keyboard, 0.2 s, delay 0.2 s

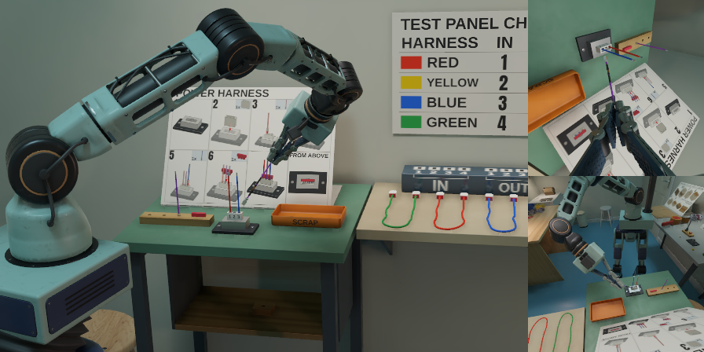R 3 534 1869, -48 66 57, -80 -60 2, 2. Base. Camera 699, -1 30 95, 100 5 0

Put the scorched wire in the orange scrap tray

> d22 f12 s4 k5 e12 j7 x2
